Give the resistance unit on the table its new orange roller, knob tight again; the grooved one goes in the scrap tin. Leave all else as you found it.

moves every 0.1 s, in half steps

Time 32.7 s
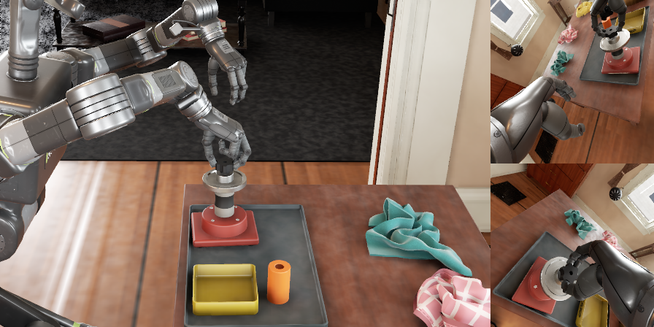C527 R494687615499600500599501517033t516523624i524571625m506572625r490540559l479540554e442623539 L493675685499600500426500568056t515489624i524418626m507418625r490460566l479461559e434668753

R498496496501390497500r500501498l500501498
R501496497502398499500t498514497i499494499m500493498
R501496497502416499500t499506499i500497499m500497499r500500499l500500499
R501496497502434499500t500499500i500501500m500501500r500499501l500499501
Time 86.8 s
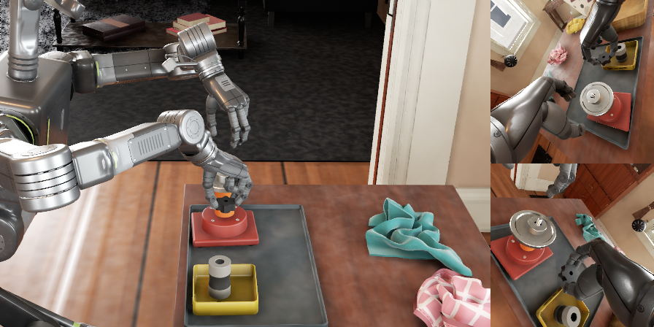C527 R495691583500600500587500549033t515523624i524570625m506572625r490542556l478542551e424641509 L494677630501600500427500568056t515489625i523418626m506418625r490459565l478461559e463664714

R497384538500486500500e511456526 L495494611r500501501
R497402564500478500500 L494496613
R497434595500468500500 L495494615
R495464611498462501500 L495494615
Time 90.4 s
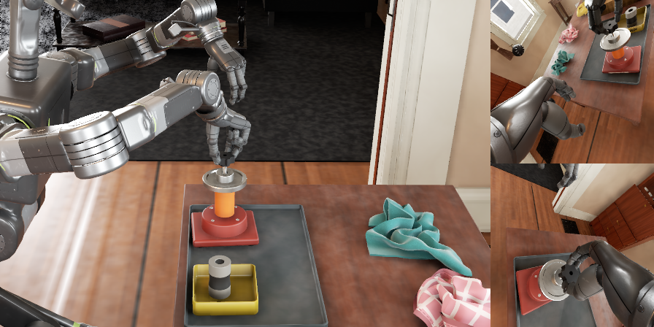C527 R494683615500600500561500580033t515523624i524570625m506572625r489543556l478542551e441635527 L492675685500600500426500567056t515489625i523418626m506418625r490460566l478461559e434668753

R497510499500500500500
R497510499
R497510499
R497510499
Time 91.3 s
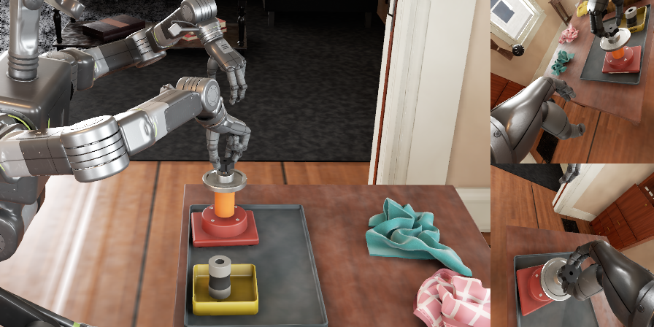C527 R494687615500600500561500579033t515523624i524570625m506572625r489543556l478542551e441637526 L492675685500600500426500567056t515489625i523418626m506418625r490460566l478461559e434668753

R499500498500532500500
R499500498501566502500e490448524
R499500498500590500500t502518496i498492498m500492498
R499500498498596501500
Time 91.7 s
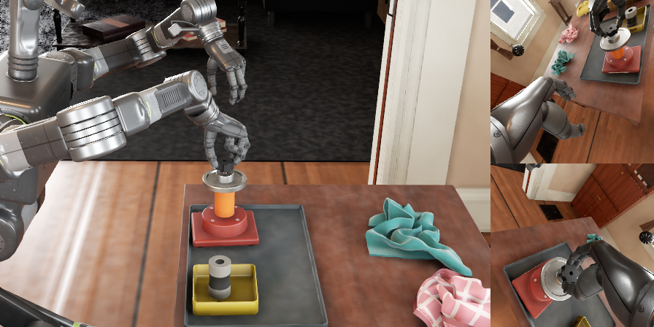C527 R494687615500600500588500548033t515523624i524570625m506572625r489543556l478542551e440629530 L492675685500600500426500567056t515489625i523418626m506418625r490460566l478461559e434668753

R499500498498606501500t502517496
R499500498500616500500e515438598
R499500498500624500500
R499500498498626501500
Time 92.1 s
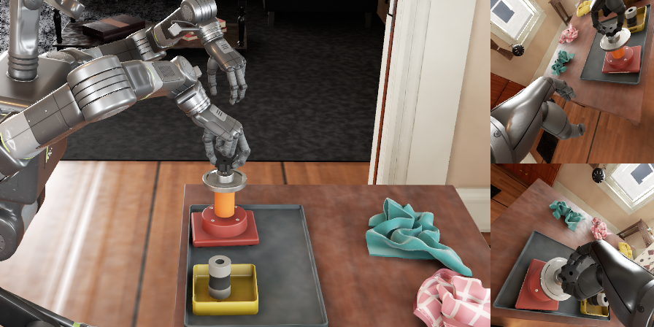C527 R494687615500600501596500473033t515523624i523570625m506572625r489543556l478542551e442618546 L492675685500600500426500567056t515489625i523418626m506418625r490460566l478461559e434668753

R497502499498626501500e523476627
R497500497498626501500
R497500497500626500500
R497502497501626502500
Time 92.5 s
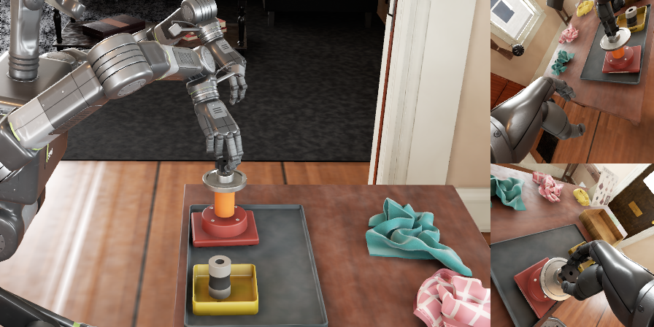C527 R494687615501600500545500411033t516523624i523570625m506572625r489543556l478542551e446616568 L492675685500600500426500567056t515489625i523418626m506418625r490460566l478461559e434668753

R497502499501610502500t501509498i500496499m500496499
R496502500501584502500t499500500i500500501m500500501
R496500500501534502500t500499500i500501500m500501500
R496500500501478502500t500499500i499502500m500502500
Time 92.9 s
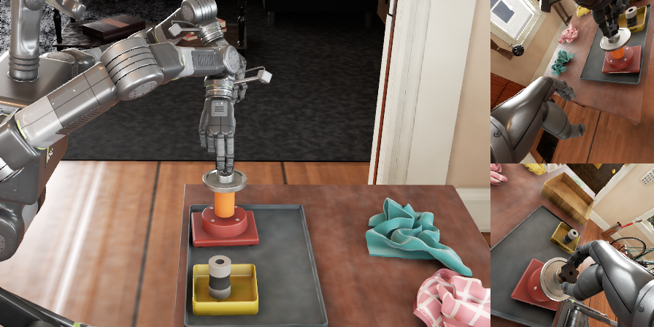C527 R494687615500600499502499400036t515521624i524572625m506573625r489543556l478542551e450620578 L492675685500600500426500567056t515489625i523418626m506418625r490460566l478461559e434668753

R497500499501426502500t501498500i499502499m500502499
R497500497500394500500t500497500i500503500m500503500e488486427
R497498497502378499500t500494500i500505500m500504500r500498503l501498502
R497498499502376499500t499495500r500499503l500499503
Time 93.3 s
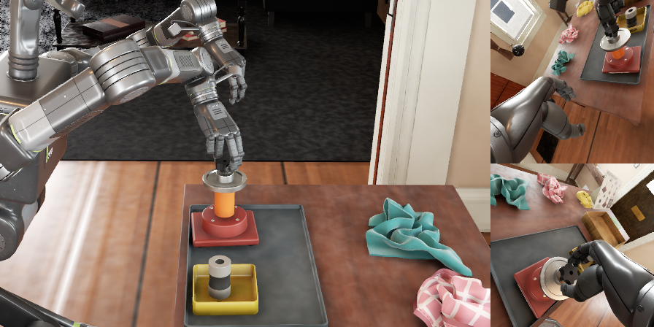C527 R494687614500600500566500425045t516517624i523576625m506577625r490542558l478541552e448618566 L492675685501600500426500567056t515489625i523418626m506418625r490460566l478461559e434668753

R497496499500376500500t499497500i500503500r500498506l501498506
R497496499500376500500r500500504l500499504
R497496499502376499500e475536385
R499498498503378501500r500500502l500500502
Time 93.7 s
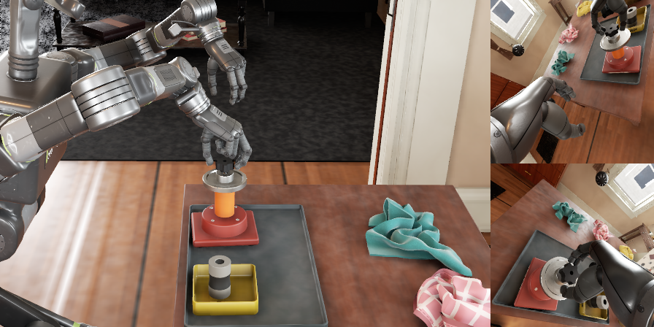C527 R494687615500600499600500498048t515515624i523578625m506578625r490541562l478540557e444621544 L492675685500600500426500567056t515489625i523418626m506418625r490460566l478461559e434668753

R498498496502386499500r500500502
R500498496502394499500
R499498498502400499500t500502500i500499500m500499500r500499503l501499502
R501498497503416501500t500508500i500493500m500493500e502548469
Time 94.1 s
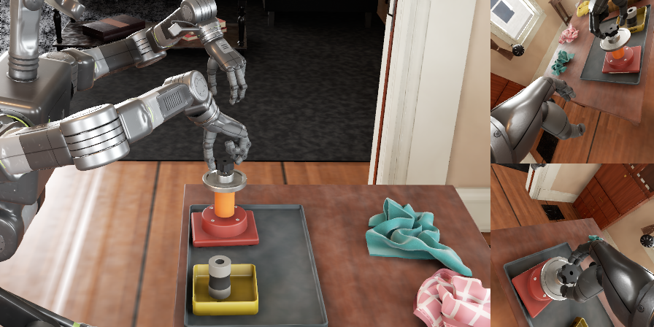C527 R494687615500600499577501563047t515516624i523577625m506577625r490541565l478539559e441633529 L492675685501600500426500567056t515489625i523418626m506418625r490460566l478461559e434668753

R499498498503438501500t500512500i500488500m500489500
R499498498503488501500t500505500i500495500m500495500
R497498499500540500500t500505499r500500499l500501499
R497498499500578500500t501511498i499497499m500498499r500500497l501500498
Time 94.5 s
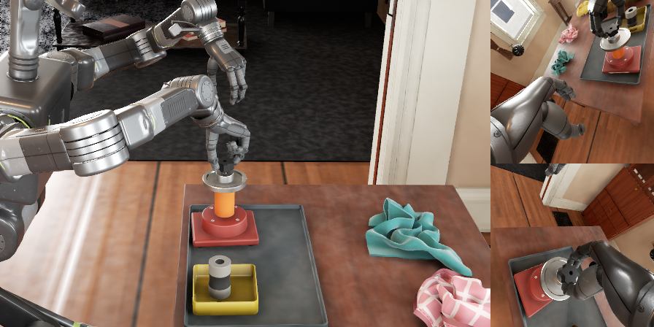C527 R494687614500600499577501564036t514521624i524572625m507572625r490540566l478539559e441635527 L492675685500600500426500567056t515489625i523418626m506418625r490460566l478461559e434668753

R498498501500596500500t502517496i499494498m499494497l501500497
R498498501500604500500t503515497r500500497l501501497
R498498501500614500500t503517496i499491498m500491497r500500497l501500497e517438591
R500498500499622498500m500491498r500500497l501500498
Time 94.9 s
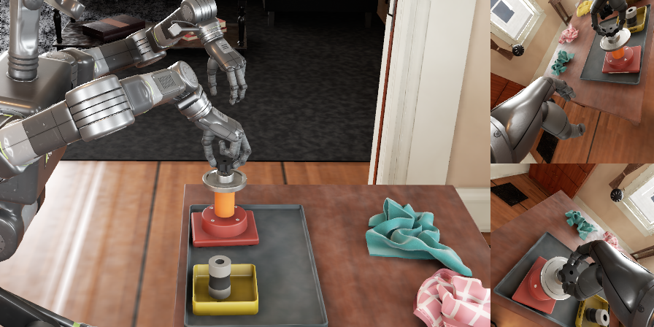C527 R494687614499600500600501498034t514523624i523572625m506572624r490540562l479539555e442624539 L492675685500600500426500567056t515489625i523418626m506418625r490460566l478461559e434668753

R500498500497626499500r500500497l500500498
R500498500498626501500r500501497l500500498e525472624
R499498498498626501500
R499498498500626500500m500492498r500501497l500501498
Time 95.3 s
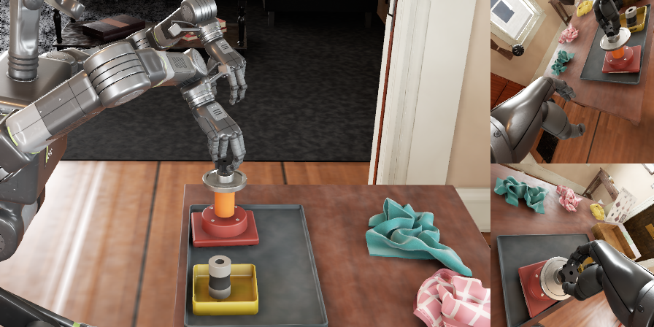C527 R494687615500600500566500425034t514522624i523571625m506571625r490541559l479539553e446617561 L492675685500600500426500567056t515489625i523418626m506418625r490460566l478461559e434668753

R497498499498628501500
R497498499498616501500t502511498i500495499m500496499r500500499l500500499
R497498499498590501500t500502500i500499500m500499500r500500501l500499501
Rt500499500i500501500m500501500
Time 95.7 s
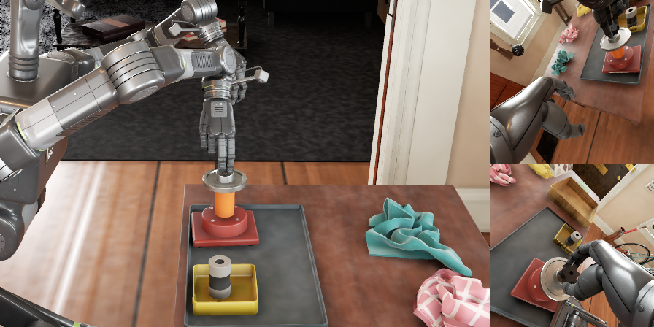C527 R494687615500600499503499400035t513521624i524572625m506572625r490541558l478539553e451621576 L492675685500600500426500567056t515489625i523418626m506418625r490460566l478461559e434668753

R497498497501488502500t501498500i500502500m500501500e495492498
R497500497501436502500t501498500i500502500m500502500
R497498497500400500500t501498500i500503500m500502500
R497498499500382500500t500495500i500504500m500505500r500500502l501500502
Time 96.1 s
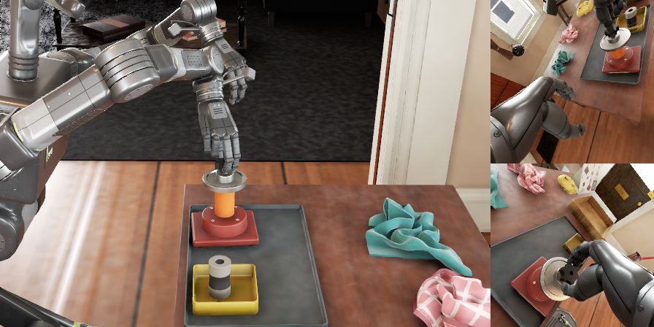C527 R494687614500600499545500411041t514519624i524575625m506574625r490541558l478539553e449619571 L492675685501600500426500567056t515489625i523418626m506418625r490460566l478461559e434668753

R497496499502376499500t501496500r500499504l501500504
R497498499502374499500i500503500r500499504l501499503e477502395
R497498499502376499500r500500504l500500502
R497496499500376500500r500501503l500500502
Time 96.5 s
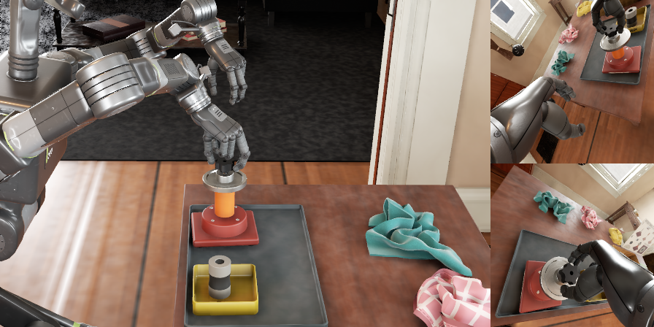C527 R494687615500600500596500474047t515516624i524578625m506578625r490540563l479539557e445618551 L492675685500600500426500567056t515489625i523418626m506418625r490460566l478461559e434668753

R497498499500378500500r500500502l500500502e478548388
R498498496502382499500r500500502
R498498496502392499500l500500502
R500498496503400501500t500501500
